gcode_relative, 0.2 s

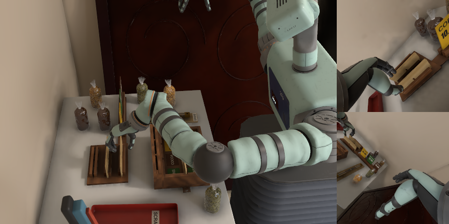R 335 -396 348, 0 0 -100, 100 0 0, 81, tips 13 -10 103, 18 89 104, 3 90 105. L 617 35 103, 4 0 -100, -100 0 -4, 34, tips 13 -16 104, 18 -63 106, 4 -63 105. Base. Camera 545 837 923, -7 -76 -65, -100 9 0

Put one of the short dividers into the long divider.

T2 G91 G1 X6.6 Y0.5 Z-8.2 A0.0 B0.0 C0.0 S33.7
